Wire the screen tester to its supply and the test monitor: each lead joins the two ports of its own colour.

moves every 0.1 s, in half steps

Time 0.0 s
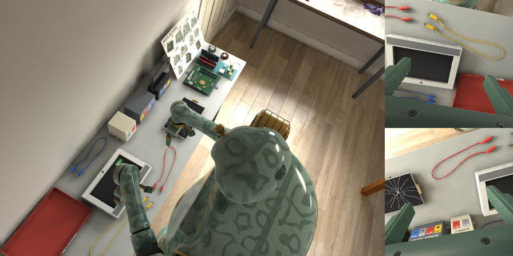C559 R525802414500600500449500414110e589746378 L479797340500600500448500414110e505745272

hold
B501497496
B502488486
R501500501 B504477473
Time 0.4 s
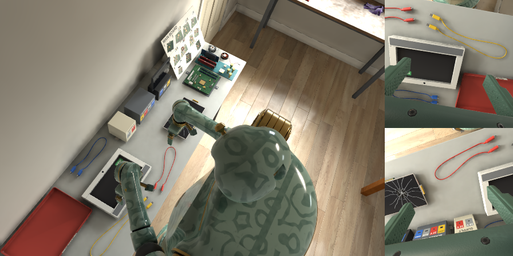C559 R529802417500600501446501416110e591746380 L481797344500600501446501416110e505745275

B506467461
B508460453
B508455448
B508455447
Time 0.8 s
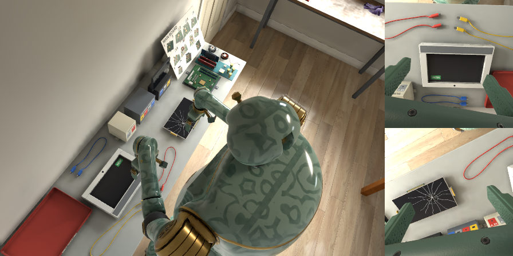C559 R553803438500600500435500424110e607746390 L496798373500600500435500424110e508745297

L501498496 B507458450
B507464457
B505473468
B503484481
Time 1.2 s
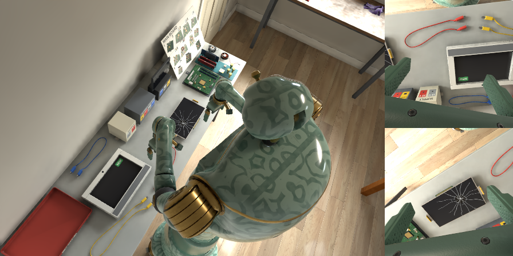C559 R575803451499600500426500432110e624746397 L511797393500600500426500432110e514745318

hold
hold
hold
hold
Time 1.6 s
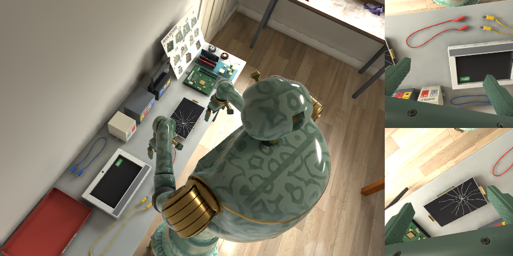C559 R575802450500600501426500433110e626746398 L510797392500600501426500433110e515745320

hold
hold
hold
hold
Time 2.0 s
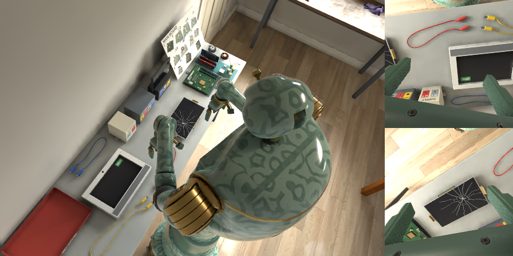C559 R576802451500600500426500433110e626746398 L511797393500600500426500433110e515745320

hold
R492494502502500501500
R474480513504500505500e494496515
R443458522507498511500e489490535
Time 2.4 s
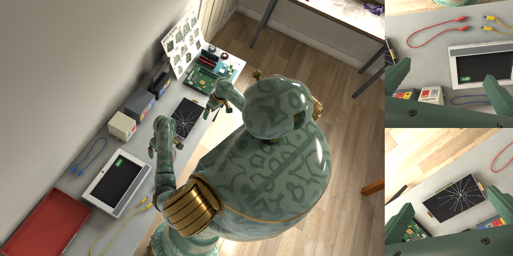C559 R572799452497600503426500432110e625745399 L511797393500600500426500433110e515745320

R410432531512496516500e480482555
R387408531514494520500e473474570
R377386525516494521500e468464583
R378376515515494522500e468452590
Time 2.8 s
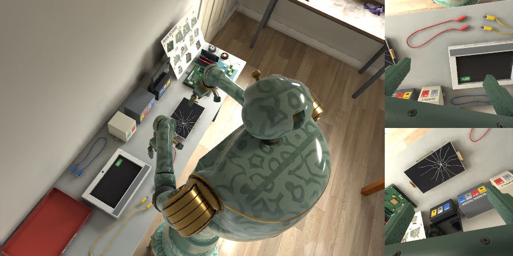C559 R547779458483598513429497429110e620740413 L510798393500600500426500433110e515745320

R390372503513494521500e471438594
R408374491512494519500e476426593
R433386480509496512500e482420587
R458404476508500507500e489414579
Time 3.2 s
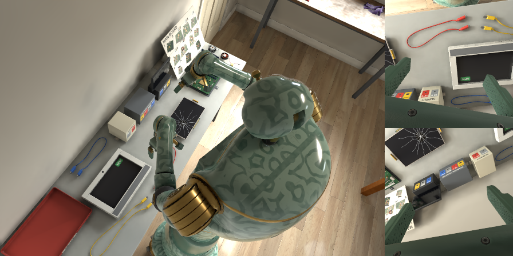C559 R530753456472594521432496427110e614725433 L510798393500600500426500433110e515745320

R481422477505504503500e495414569
R499440481503506499500e502418557
R512456486500508496500e504426544
R517468491500508496500e507440532
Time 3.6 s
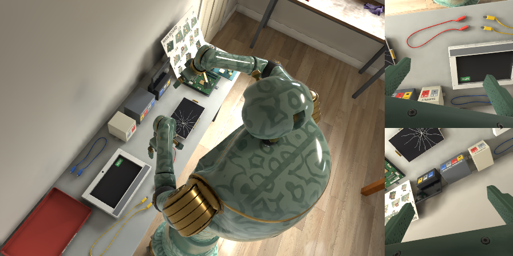C559 R530742452475594525428499430110e614708445 L510797393500600500426500433110e515745320

R517478494499508497500e509454521
R514486496499506497500e506470513
hold
hold
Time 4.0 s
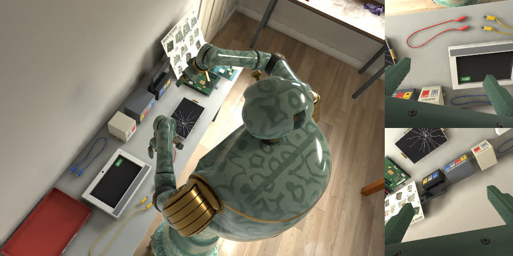C559 R532739452477594526426500433110e615701448 L511797393500600500426500433110e515745320

hold
L497498501
L484490504503500502500
L461476507509498505500e462496494
L436460511513498510500e433492489
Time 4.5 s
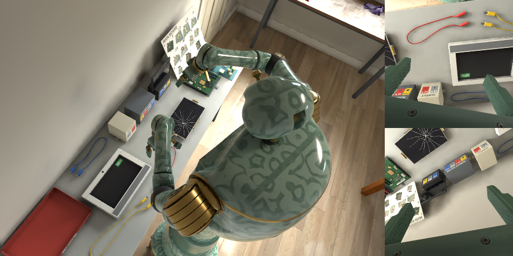C559 R532739452477594525426500433110e615701448 L507795394498600503426501432110e512744320

L414444513516500512500e414484485
L401426512520500514500e398472480
L396412504520500514500e383458474
L398402492520502514500e376444467
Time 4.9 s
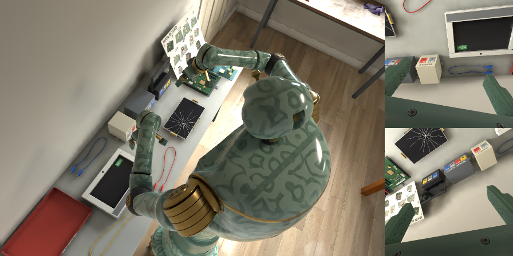C559 R532739452477594525426500433110e615701448 L486780396488598517426503432110e490739315

L405394480515504514500e376428458
L418394466512504511500e385416452
L430398450508502509500e394408443
L446408438505502507500e413408438
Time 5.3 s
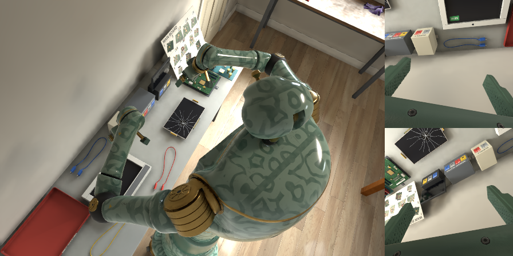C559 R532739452477594525426500433110e615701448 L468758389480594527425502434110e465722305

L458418434e430410436
L470432432499498502500e448416442
L481448438497496501500e463430448
L489460447496496500500e476444458
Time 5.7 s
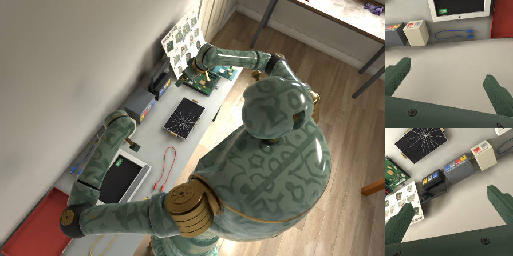C559 R532739451477594525426500433110e615701448 L461743375477593527425501434110e453704291

L493474464e487462471
L498486480498498499500
L500496493
hold
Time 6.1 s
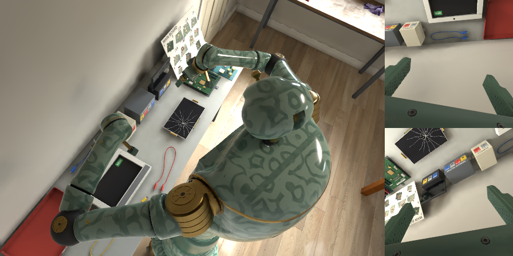C559 R532739452477594525426500433110e615701448 L460739370477594526426500433110e452699287

hold
hold
hold
R501504498 L501504498
R501510498e501504503 L500510500e497506501
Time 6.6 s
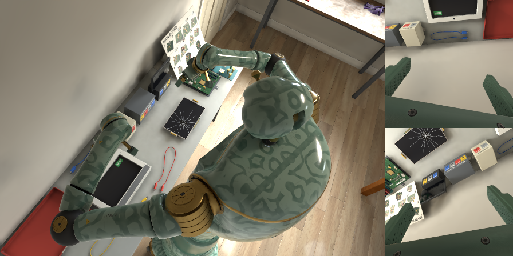C559 R532740451477594526426500433110e615702448 L460740370477594526426500433110e452699287

R503516499e501508505 L500518500e496512502
R502522501e501516505 L500524500e497518501
R500528500e501524503 L500528500e497524501
R500536500e499530502 L501534498e497530501
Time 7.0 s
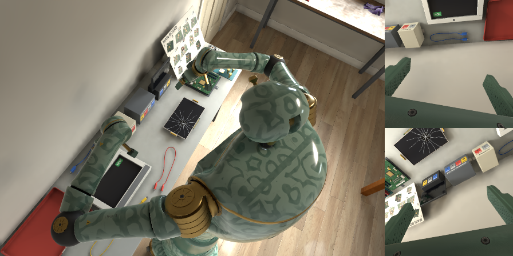C559 R532745452477594526426500433110e615705449 L460745370477594525426500433110e451703287

R500540500e501536503 L503540499e497536501
R500546500e501540503 L503546499e499542502
R501552498e502544501 L500552500e500546500
R501554498e503544499 L500554500e501546498
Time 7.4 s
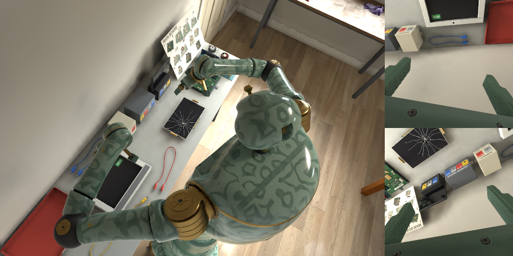C559 R532755452477594525426500433110e615714450 L460755370477594525426500433110e451712287

R501546498e500540500 L501546498e500542500
R500542500e500540500 L501542498e500540500
R500540500e499538502 L500538500e499538502
R500538500e501538503 L500538500e499538502
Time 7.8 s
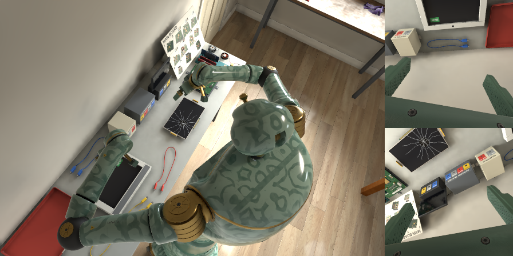C559 R532765451477594525426500433110e615722450 L460765370477594525426500433110e451721287

R503540499e501538503 L500540500e497538501
R503542499e501540503 L500544500e497540501
R500542500e499542502 L501544498e499542502
R500544500e499544502 L501544498e500544500
